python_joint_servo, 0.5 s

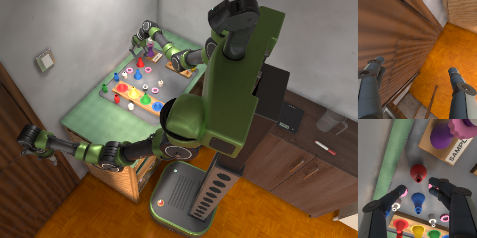R joints 34 35 57 36 -71 116, 639 -516 100, 1 1 -100, -91 -42 -1, 47, tips 0 -33 145, 12 32 147, -12 31 147. L joints 12 35 64 0 -111 0, 707 353 145, 47 10 -88, -86 -18 -48, 126, tips 0 75 145, 12 -74 147, -12 -74 147. Torso joints 718. Base. Camera 4 596 1325, 14 -53 -84, -92 -39 9
right.servo_j([0.586, 0.607, 0.991, 0.624, -1.245, 2.028])
right.gripper.move(0.047)
right.move_thumb(0.000, -0.033, 0.145)
right.move_index(0.012, 0.032, 0.147)
right.move_middle(-0.012, 0.031, 0.147)
left.servo_j([0.210, 0.617, 1.125, -0.001, -1.935, -0.002])
left.gripper.move(0.126)
left.move_thumb(0.000, 0.075, 0.145)
left.move_index(0.012, -0.074, 0.147)
left.move_middle(-0.012, -0.074, 0.147)
torso.move(0.718)
base.move(0.000, 0.000, 0.000)

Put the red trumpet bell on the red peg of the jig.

right.servo_j([0.592, 0.620, 0.946, 0.632, -1.217, 2.001])
right.move_thumb(0.000, -0.032, 0.145)
right.move_index(0.012, 0.031, 0.147)
